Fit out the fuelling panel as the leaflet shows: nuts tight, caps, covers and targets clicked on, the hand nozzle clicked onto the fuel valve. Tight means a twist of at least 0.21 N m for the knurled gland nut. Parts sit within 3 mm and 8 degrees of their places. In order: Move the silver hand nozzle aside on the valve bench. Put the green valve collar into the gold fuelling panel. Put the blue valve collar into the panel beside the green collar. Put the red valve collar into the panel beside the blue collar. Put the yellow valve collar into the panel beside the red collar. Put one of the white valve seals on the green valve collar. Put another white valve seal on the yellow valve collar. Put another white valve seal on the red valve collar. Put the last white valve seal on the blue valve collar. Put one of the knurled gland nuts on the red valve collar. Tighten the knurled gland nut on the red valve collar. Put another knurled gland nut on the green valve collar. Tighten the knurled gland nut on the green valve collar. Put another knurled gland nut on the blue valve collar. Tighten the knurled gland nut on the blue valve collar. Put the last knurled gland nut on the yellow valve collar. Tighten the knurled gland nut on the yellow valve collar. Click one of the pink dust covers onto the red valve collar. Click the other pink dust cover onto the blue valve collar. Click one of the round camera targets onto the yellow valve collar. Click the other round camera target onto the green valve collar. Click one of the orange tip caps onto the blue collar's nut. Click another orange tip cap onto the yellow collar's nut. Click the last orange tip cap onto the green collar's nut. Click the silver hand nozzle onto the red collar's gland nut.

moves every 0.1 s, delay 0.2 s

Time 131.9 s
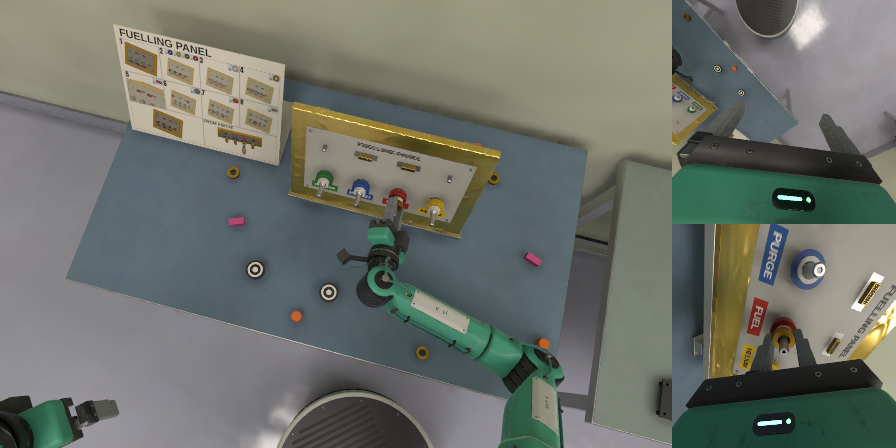C574 R535784344525530592461416538029e602780248 L415674235500600499409500458110e374637153

hold
hold
R500499500499499496500
R500499500494493479500
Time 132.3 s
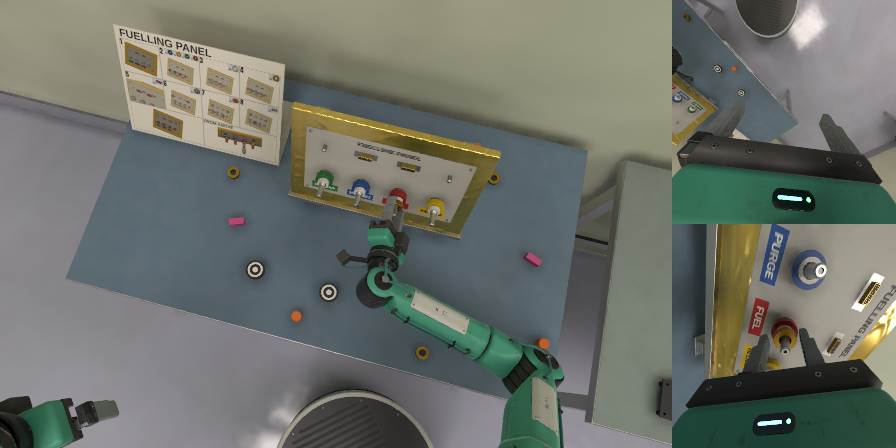C574 R535784344525530592461416538043e602780248 L415674235500600499409500458110e374637153

R501499499489487461500e513480522
R501499499487484452500
R501499499487483451500
R501500499487483451500e510475524
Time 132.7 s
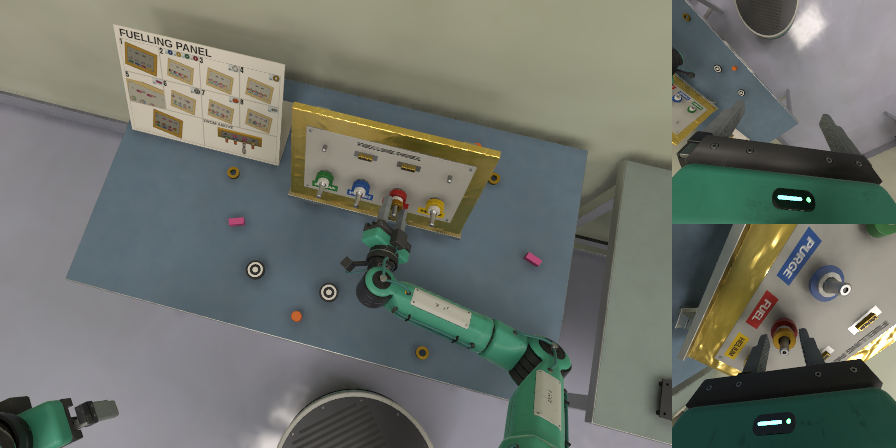C574 R535784344525530592421451537043e606773255 L415674235500600499409500458110e374637153

R501499499486483450500
R501499500486484450500
R500499499486484450500
R500499499487484451500e502477520
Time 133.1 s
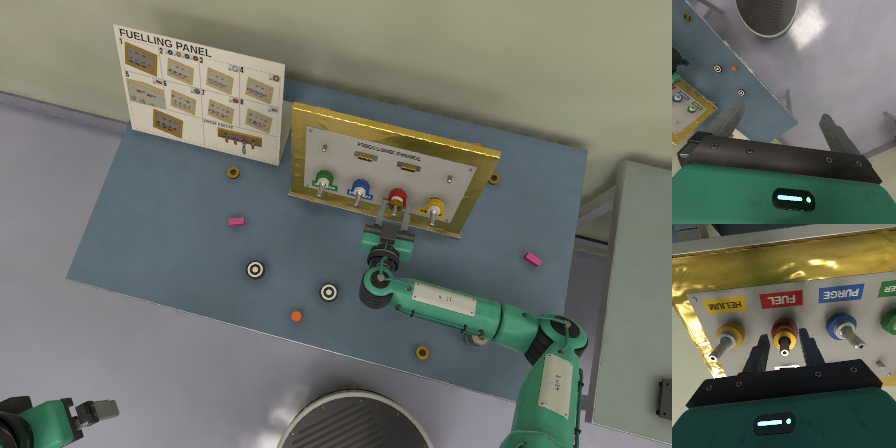C574 R535784344524530592405525517043e610763265 L416674235500600499409500458110e374637153

R500499499487483451500
R501499500486483450500
R500499499486484450500
R500499499487484451500e497479516
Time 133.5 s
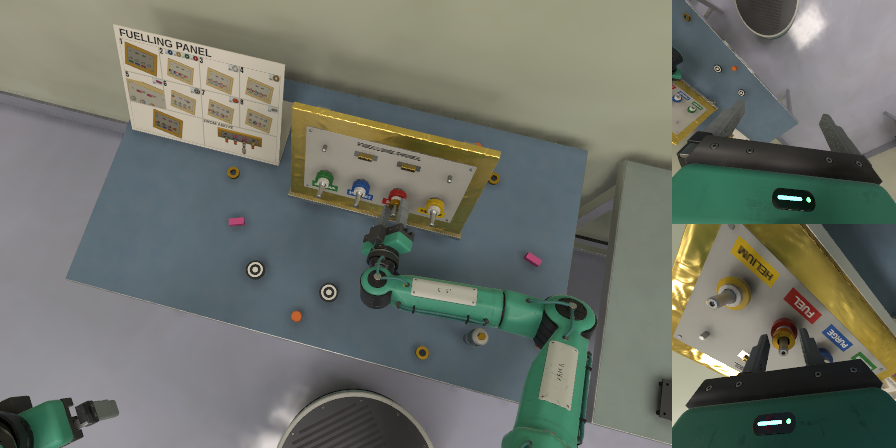C574 R534784344524531592447584486043e611754272 L416674235500600499409499458110e374637153

R500499499487484451500
R501499499487483450500
R501499499486484450500
R501499499486484450500
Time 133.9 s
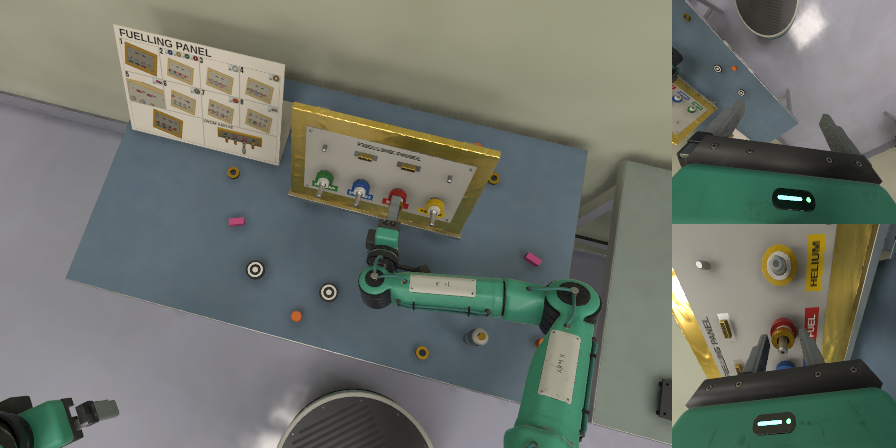C574 R534784344524530592522591464043e610745278 L415674235500600499409499458110e374637153

R500499499487484451500e493480515
R500499499487483451500
R499498499486483450500
R500499499486484450500
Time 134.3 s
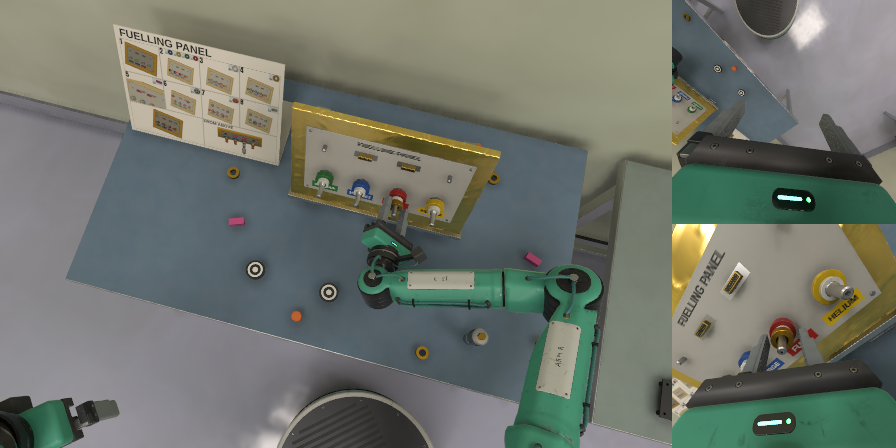C574 R534784344524530592583542464043e608737284 L416674235500600499409500458110e374637153

R500499499487484450500
R500499499487484450500e489480512
R500499499486484450500
R500498499486484450500
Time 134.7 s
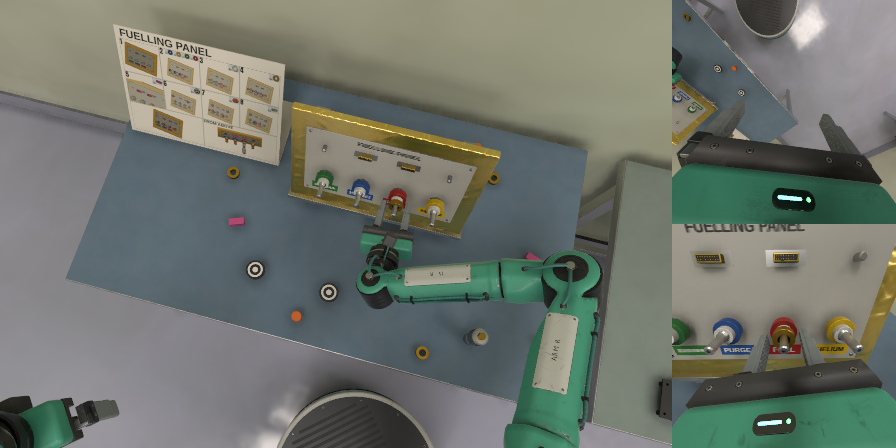C574 R534784343525530592593467486043e605729289 L416674235500600499409499458110e374637153

R500499499487484451500
R500499499486483451500e486477511
R501499499487485454500
R500498499492490471500
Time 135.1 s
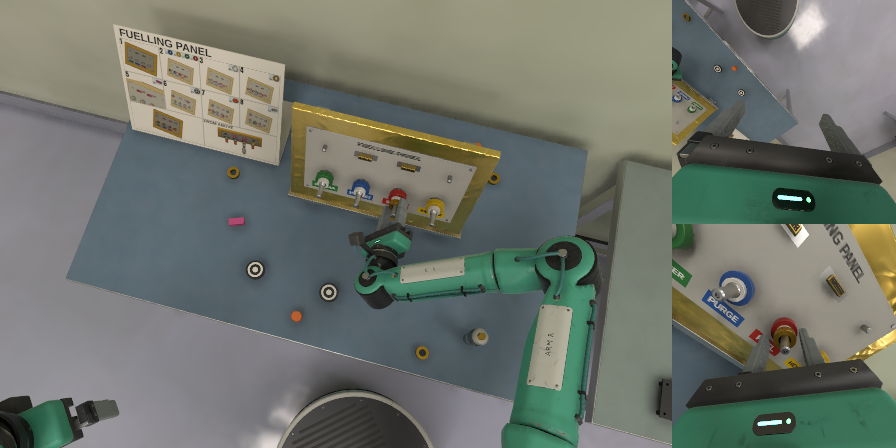C574 R534785343525531592546413517043e600720293 L416674235500600499409499458110e374637153

R500499499497497489500
hold
hold
R501499499500500501460
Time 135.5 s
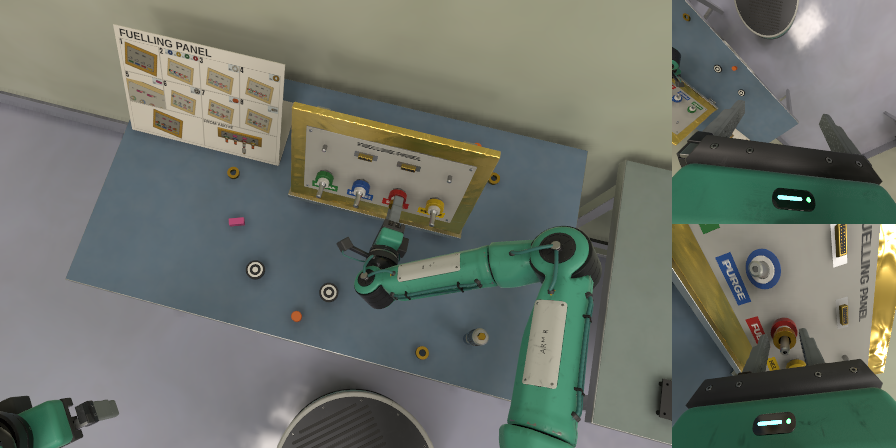C574 R534784343525531592519405526043e598716295 L415674235500600499409500458110e374637153

R500499499500500501460
R500499499500500500460
hold
R500500499501501504500
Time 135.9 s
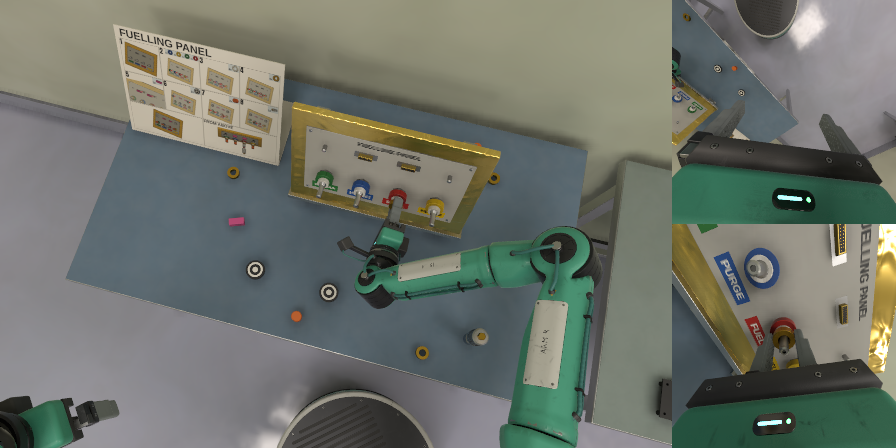C574 R534784344525531592520406526029e598716295 L416674235500600499409500458110e374637153

R500500499506506521500
R500500499511512539500
R500500499513516549500
R500500499514516551500
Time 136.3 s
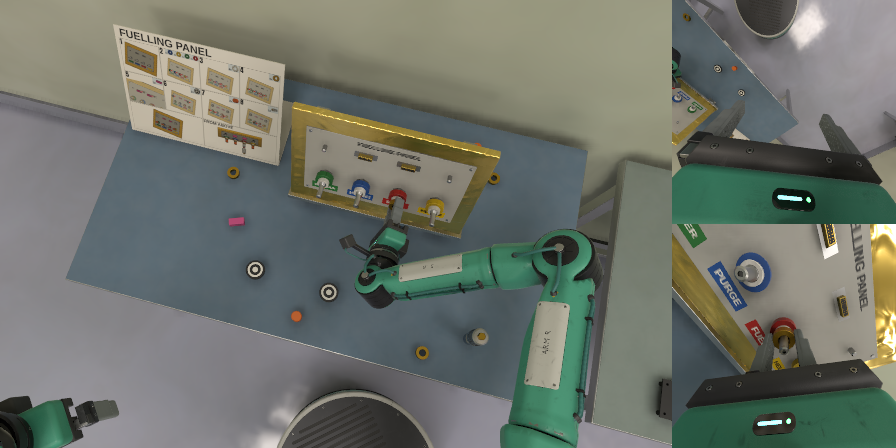C574 R534784344525531592549414516029e601720293 L415674235500600499409500458110e374637153

R500500499514516551500e509520490
R500500499514516550500
R500500499514517551500
R500500499513517551500
